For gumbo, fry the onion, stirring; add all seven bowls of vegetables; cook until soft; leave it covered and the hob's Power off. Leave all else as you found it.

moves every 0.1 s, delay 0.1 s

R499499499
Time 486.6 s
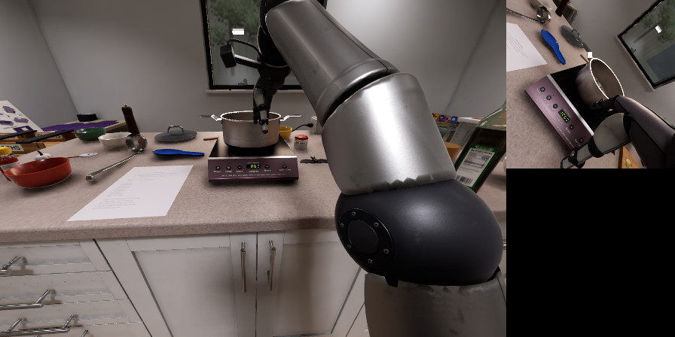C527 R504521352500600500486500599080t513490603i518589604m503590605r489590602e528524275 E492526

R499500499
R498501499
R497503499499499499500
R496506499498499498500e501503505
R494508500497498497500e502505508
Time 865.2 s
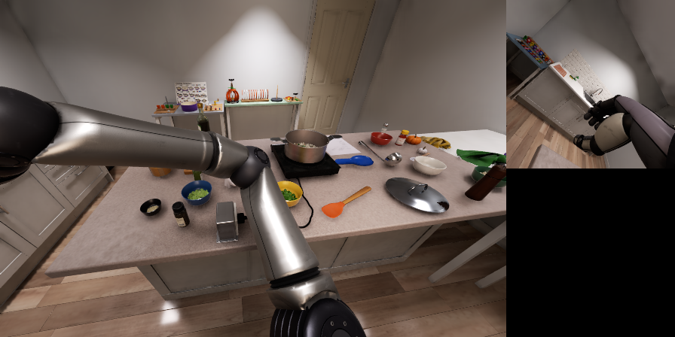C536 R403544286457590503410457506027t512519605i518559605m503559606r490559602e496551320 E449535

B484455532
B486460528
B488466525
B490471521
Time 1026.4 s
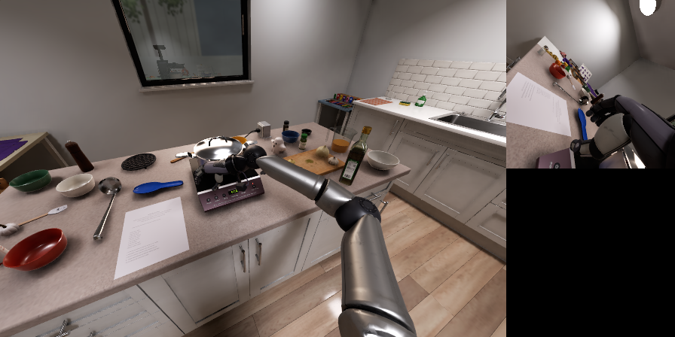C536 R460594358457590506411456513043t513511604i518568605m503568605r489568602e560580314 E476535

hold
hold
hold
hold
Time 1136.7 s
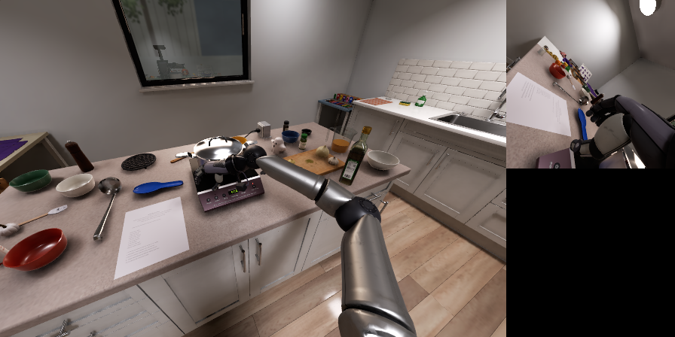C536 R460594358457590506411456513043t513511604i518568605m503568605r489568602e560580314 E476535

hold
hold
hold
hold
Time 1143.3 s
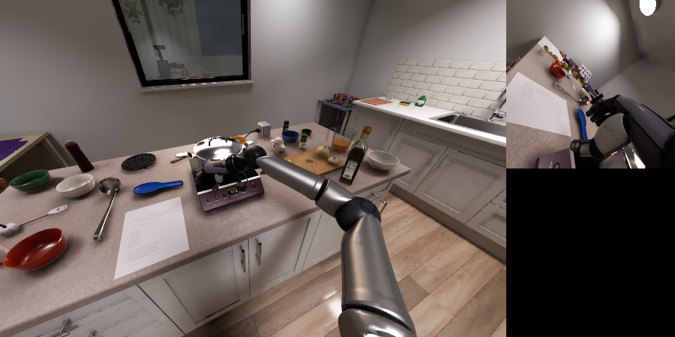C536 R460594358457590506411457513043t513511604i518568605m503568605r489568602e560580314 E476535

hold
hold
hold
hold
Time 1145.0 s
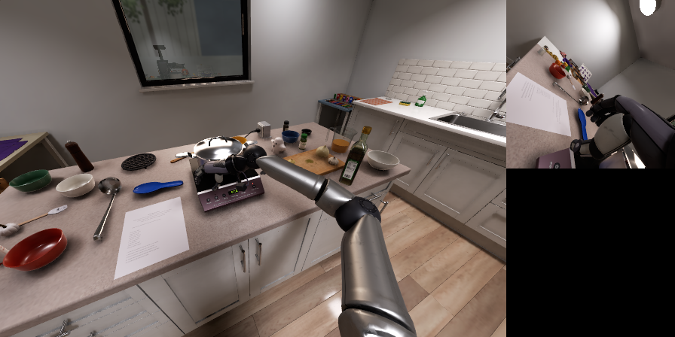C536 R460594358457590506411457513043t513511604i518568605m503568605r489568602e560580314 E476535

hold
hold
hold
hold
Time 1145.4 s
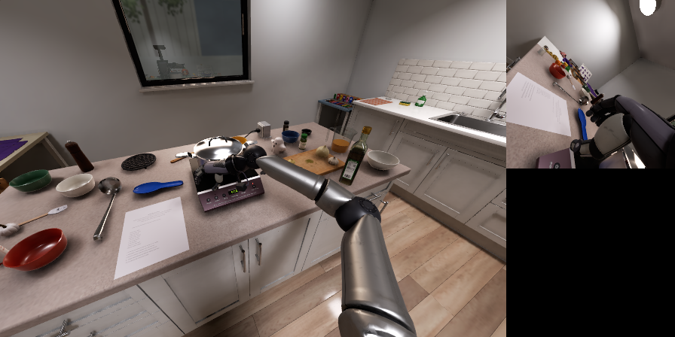C536 R460594358457590506411456513043t513511604i518568605m503568605r489568602e560580314 E476535

hold
hold
hold
hold
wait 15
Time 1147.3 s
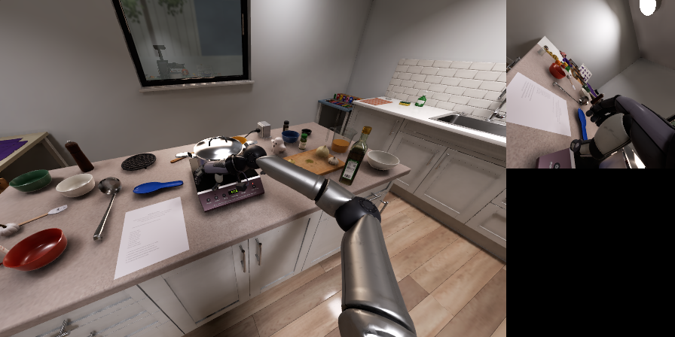C536 R460594358457590506411457513043t513511604i518568605m503568605r489568602e560580314 E476535

hold
hold
hold
hold
hold
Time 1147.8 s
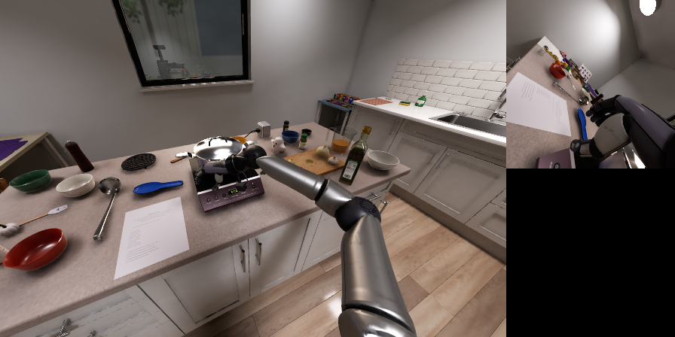C536 R460594358457590506411456513043t513511604i518568605m503568605r489568602e560580314 E476535

hold
hold
hold
hold
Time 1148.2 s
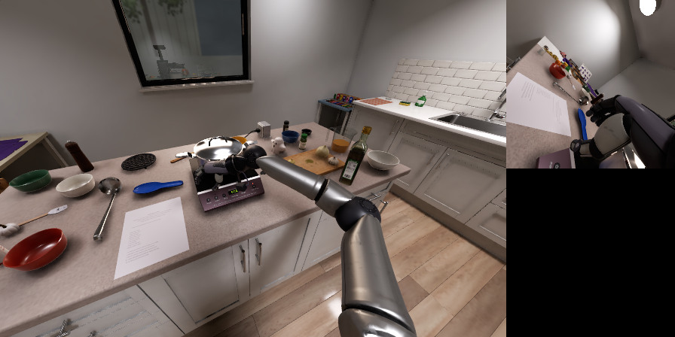C536 R460594358457590506411456513043t513511604i518568605m503568605r489568602e560580314 E476535

hold
hold
hold
hold
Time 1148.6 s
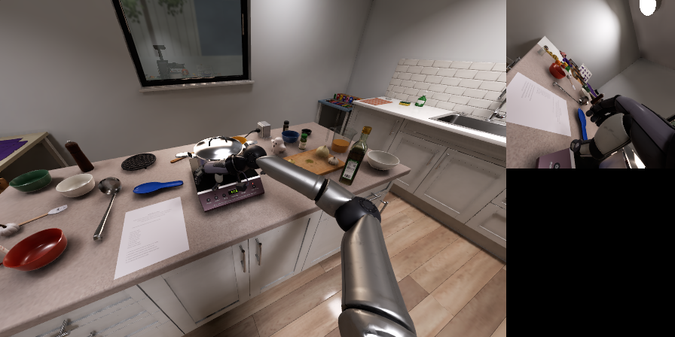C536 R460594358457590506411456513043t513511604i518568605m503568605r489568602e560580314 E476535

hold
hold
hold
hold
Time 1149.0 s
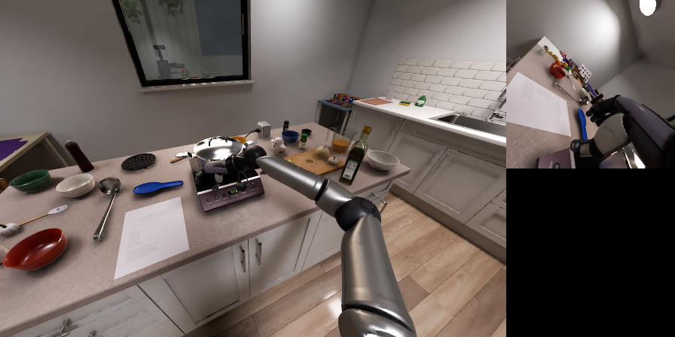C536 R460594358457590506411457513043t513511604i518568605m503568605r489568602e560580314 E476535

hold
hold
hold
hold
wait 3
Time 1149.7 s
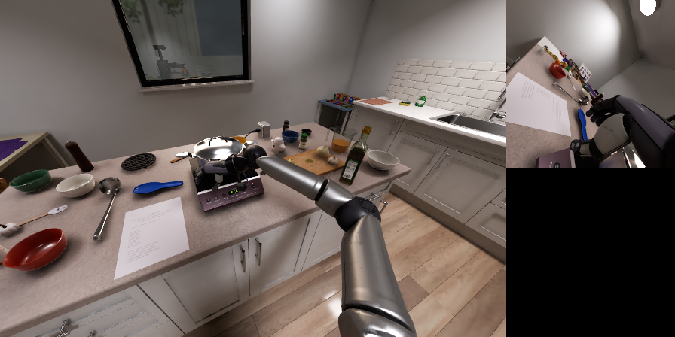C536 R460594358457590506411457513043t513511604i518568605m503568605r489568602e560580314 E476535

hold
hold
hold
hold
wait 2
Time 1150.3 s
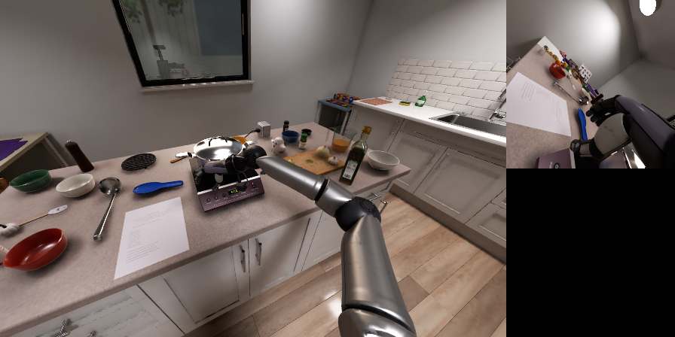C536 R460594358457590506411456513043t513511604i518568605m503568605r489568602e560580314 E476535

hold
hold
hold
hold
hold
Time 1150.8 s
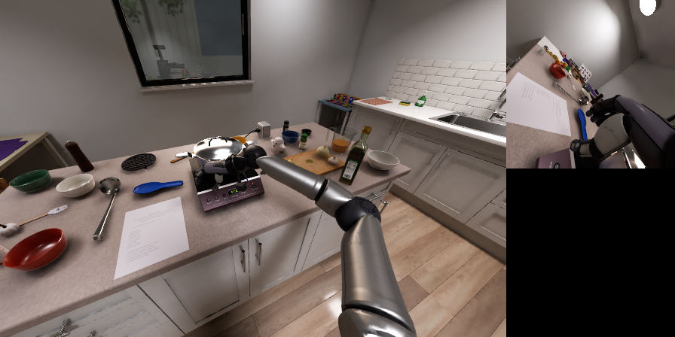C536 R460594358457590506411457513043t513511604i518568605m503568605r489568602e560580314 E476535

hold
hold
hold
hold
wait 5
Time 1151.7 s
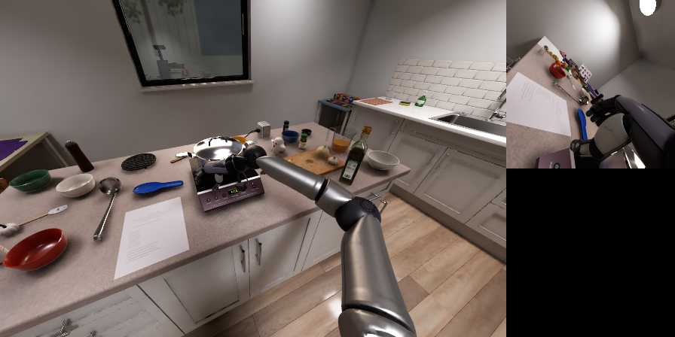C536 R460594358457590506411456513043t513511604i518568605m503568605r489568602e560580314 E476535

hold
hold
hold
hold
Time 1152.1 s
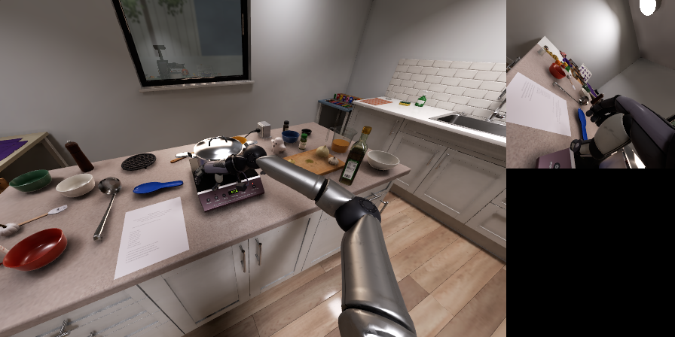C536 R460594358457590506411456513043t513511604i518568605m503568605r489568602e560580314 E476535

hold
hold
hold
hold
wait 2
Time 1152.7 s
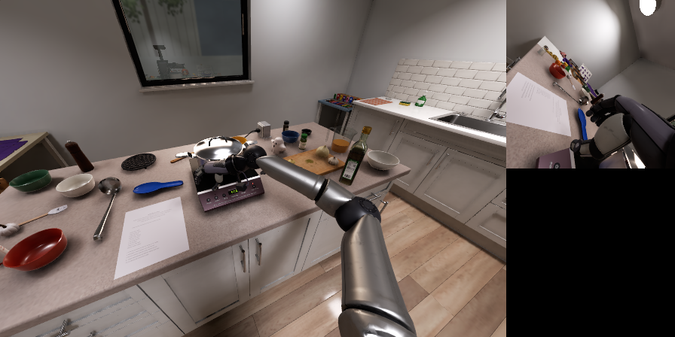C536 R460594358457590506411457513043t513511604i518568605m503568605r489568602e560580314 E476535

hold
hold
hold
hold
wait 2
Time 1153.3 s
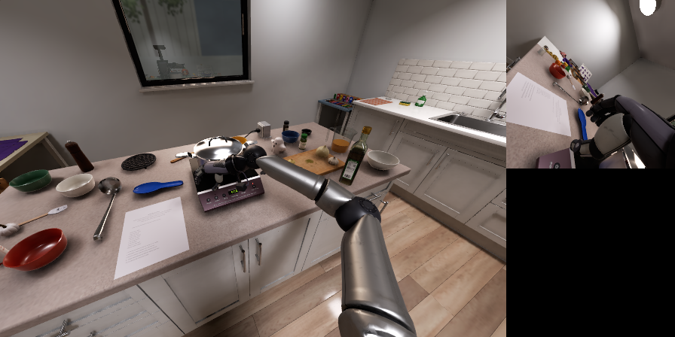C536 R460594358457590506411457513043t513511604i518568605m503568605r489568602e560580314 E476535

hold
hold
hold
hold
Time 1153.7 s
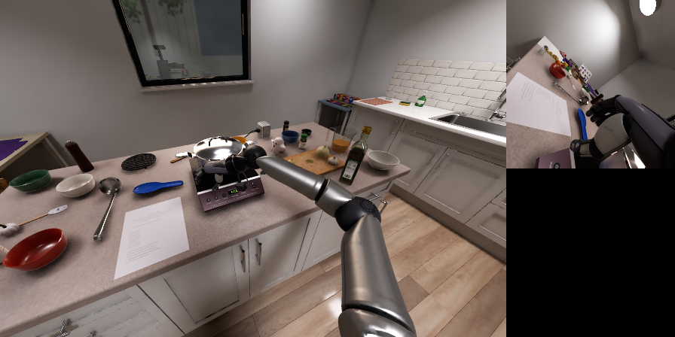C536 R460594358457590506411457513043t513511604i518568605m503568605r489568602e560580314 E476535

hold
hold
hold
hold
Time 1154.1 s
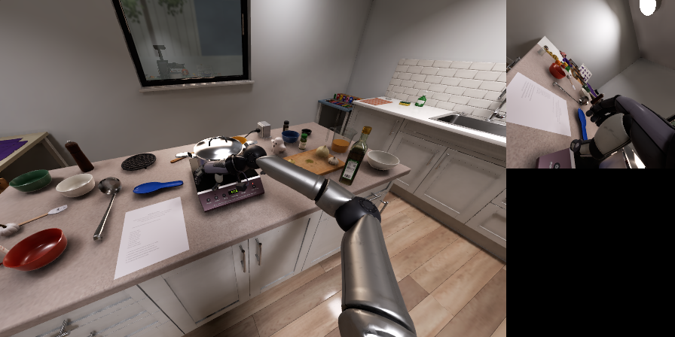C536 R460594358457590506411457513043t513511604i518568605m503568605r489568602e560580314 E476535

hold
hold
hold
hold
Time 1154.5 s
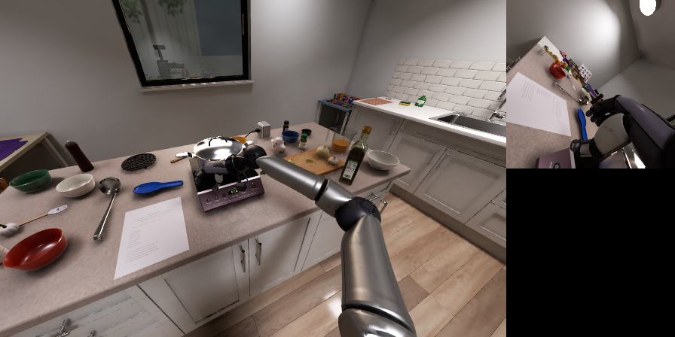C536 R460594358457590506411457513043t513511604i518568605m503568605r489568602e560580314 E476535

hold
hold
hold
hold
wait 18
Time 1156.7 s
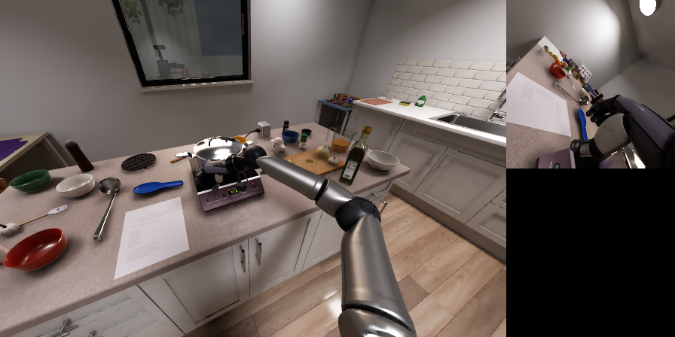C536 R460594358457590506411457513043t513511604i518568605m503568605r489568602e560580314 E476535

hold
hold
hold
hold
hold
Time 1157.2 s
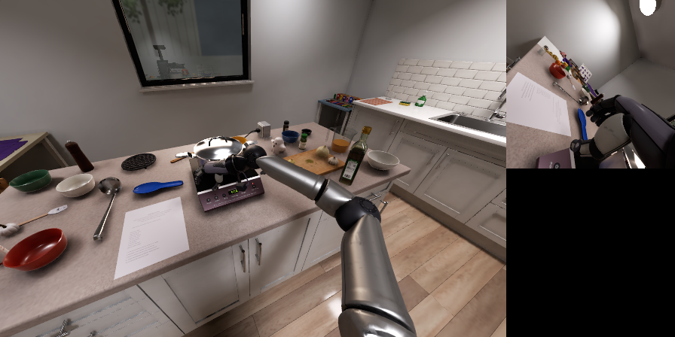C536 R460594358457590506411456513043t513511604i518568605m503568605r489568602e560580314 E476535

hold
hold
hold
hold
hold
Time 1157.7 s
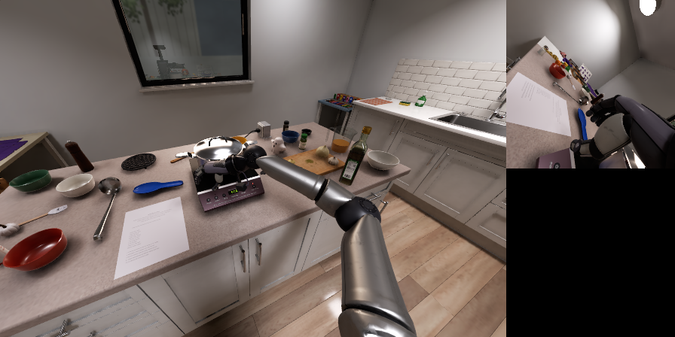C536 R460594358457590506411457513043t513511604i518568605m503568605r489568602e560580314 E476535

hold
hold
hold
hold
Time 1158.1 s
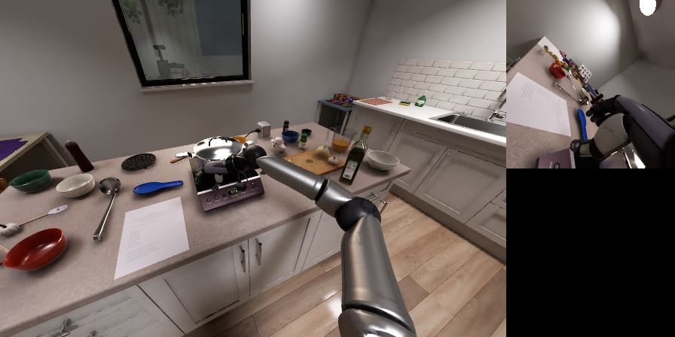C536 R460594358457590506411457513043t513511604i518568605m503568605r489568602e560580314 E476535

hold
hold
hold
hold
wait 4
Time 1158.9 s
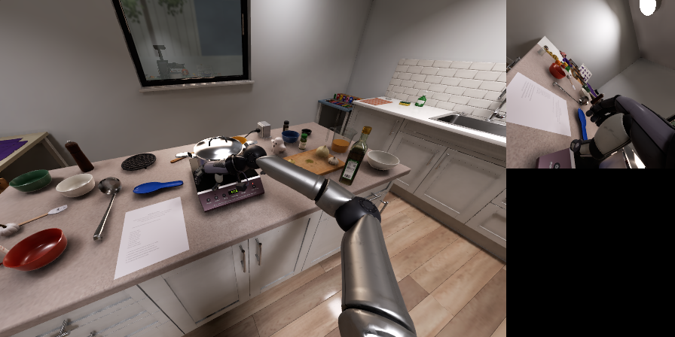C536 R460594358457590506411456513043t513511604i518568605m503568605r489568602e560580314 E476535

hold
hold
hold
hold
